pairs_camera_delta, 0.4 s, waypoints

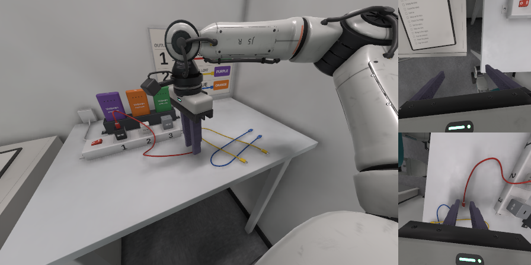R -19 40 400, 4 81 58, -55 -47 69, 32. L -413 104 122, 0 83 56, 85 -30 44, 128. Base. Head -32 34. Camera 290, 0 -83 -56

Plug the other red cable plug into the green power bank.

R: position x=+1 y=+19 z=+10 rotation rx=-1.2 ry=-4.6 rz=-0.4 grip=-10 | L: position x=+0 y=+0 z=+0 | base forward=+0 left=+0 turn_left=+0.0
